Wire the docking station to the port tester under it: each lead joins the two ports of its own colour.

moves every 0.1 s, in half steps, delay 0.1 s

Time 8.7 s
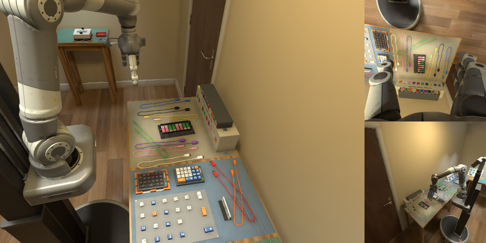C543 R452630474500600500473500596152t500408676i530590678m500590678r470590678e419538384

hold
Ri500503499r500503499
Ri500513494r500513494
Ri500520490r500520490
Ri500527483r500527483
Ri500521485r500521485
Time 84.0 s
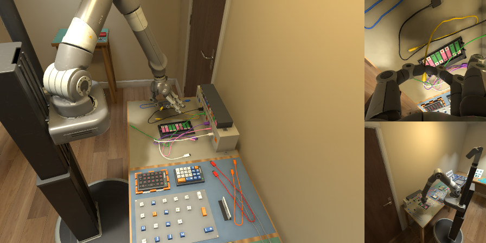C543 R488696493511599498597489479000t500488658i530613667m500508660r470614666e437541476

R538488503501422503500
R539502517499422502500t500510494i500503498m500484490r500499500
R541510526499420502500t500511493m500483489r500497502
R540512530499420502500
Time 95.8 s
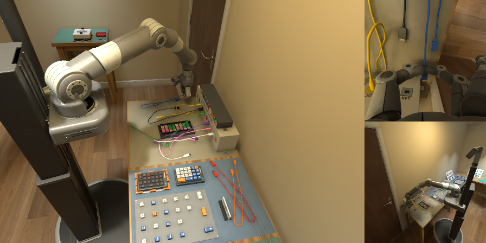C543 R519712548499600504468496595000t500487658i530620661m500509660r470618662e476585478

R452440460499510502500
R476486426499512502500
R513522416499510502500
R545536436499506502500
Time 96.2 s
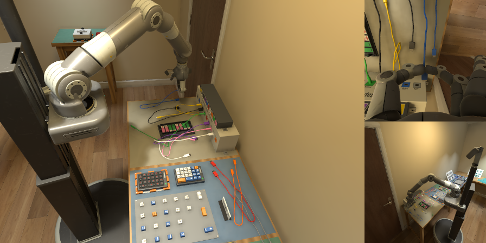C543 R510699539500600504476496597000t500487658i530618663m500509660r470618663e472566472

R556540464
R556540483
R546536491
R531530496
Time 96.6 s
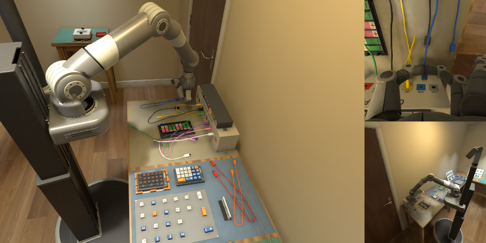C543 R522708530499600504478496598000t500487658i530618663m500509660r470618663e479572468

R516522501
R506510502
hold
R501498498
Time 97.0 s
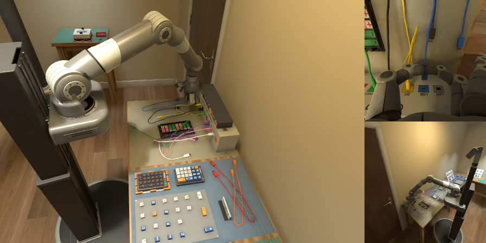C543 R526713529499600504478496598000t500487658i530618663m500509660r470618663e482578468

R501498498
hold
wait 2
R499500502
R502500501
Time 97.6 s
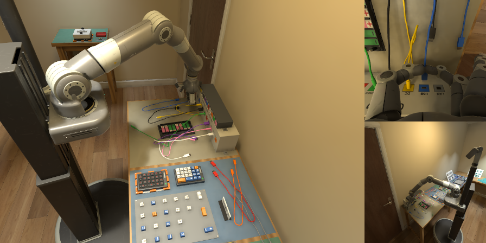C543 R526712529499600504478496598000t500487658i530618663m500509660r470618663e482577468

R511494502504502498500
R521488504505502496500
R521492504505502496500
R515500502
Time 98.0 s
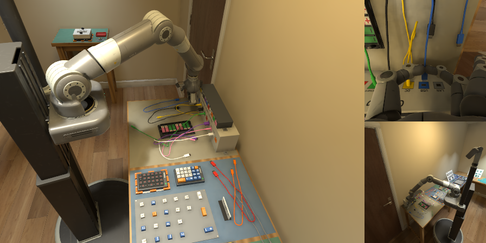C543 R529711530501600506479495598000t500487658i530618663m500509660r470618663e482577467

R511504502
R508504503
R506504502
R504504500
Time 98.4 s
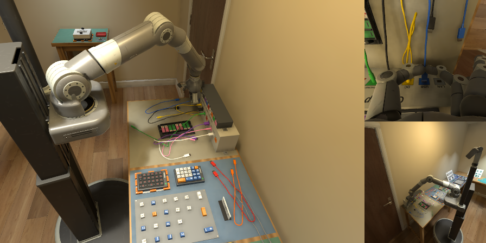C543 R532712531502600507480494598000t500487658i530618663m500509660r470618663e483579467

R504502500
hold
hold
hold
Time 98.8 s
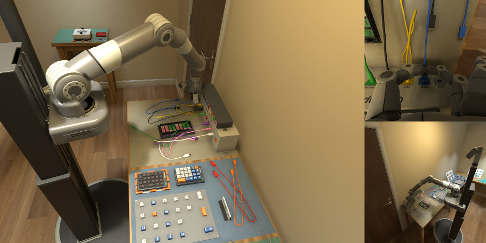C543 R532712531502600507479494598000t500487658i530618663m500509660r470618663e483580467

R504496498
R506490499
R506492502499498497500
R508496503500496496500t500503498i500499500m500493497
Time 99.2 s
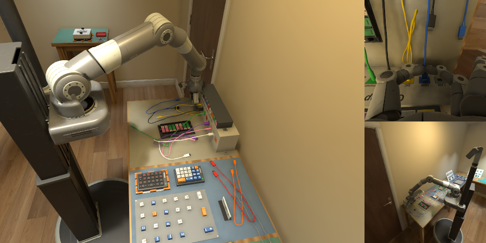C543 R533711531502600507479494598000t500487658i530618663m500509660r470618663e483579467

R508500503502494494500t500504498i500498501m500492496r500499501
R508500503502492494500
R512498503502492494500t500505497i500499501m500491495r500497502
R518498505500494496500
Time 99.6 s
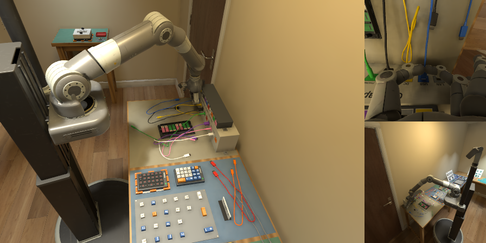C543 R533711531506600508474494596000t500487658i530616664m500508660r470616664e483578467

R525496506t500506496i500498502m500490494
R529494507t500507496m500489494r500499501
R526494504
Rt500508495i500498501m500488493r500498502
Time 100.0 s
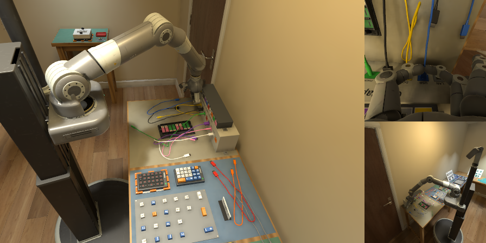C543 R534711531506600507473494596000t500486659i530615665m500508660r470615665e483579468

hold
Rt500510495i500498501m500486492r500499500
Rt500510494r500501499
R517496503t500507496i500502499m500491494r500504497
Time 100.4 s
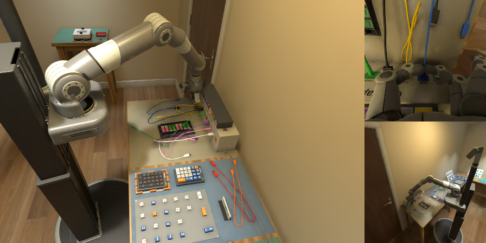C543 R534711531506600507473494596000t500486659i530612667m500508660r470612667e483579468

R508496503501500498500t500501497i500508494m500500497r500509493
R500492500500500500500t500497499i500512491m500507499r500510492
R494484498t500496499m500508500r500508493
R480468494
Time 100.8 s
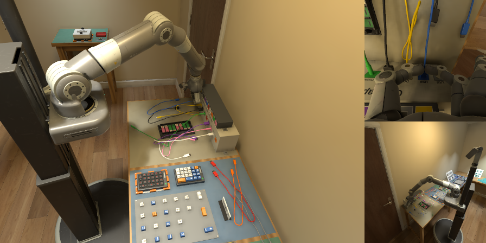C543 R535710531507599508474494596002t500485658i530622659m500511659r470623659e482578467

R469454490
R454458476m500501500r500503497
R448470455
R473480426499498502500m500499500
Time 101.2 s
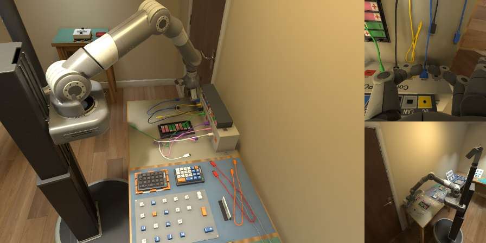C543 R526702527507599508473494596010t500482657i530624657m500516660r470622660e479567465

R503486405500498500500
R520490394502498501500r500504496
R522490393
R525490397500498500500
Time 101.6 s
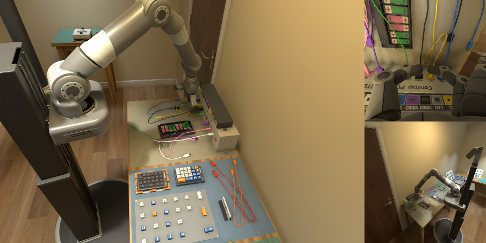C543 R527699506507599509472493596009t500482657i530624657m500515660r470622659e480556454

R526490398
R527488397500498500500
R527488397
R530488396500498500500
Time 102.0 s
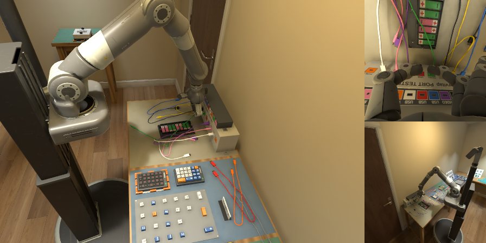C543 R533696483507599510470493595009t500482657i530624657m500515660r470622660e483550438

R532490397
R533490400500498500500
R531490399500498500500
R531488399500498500500
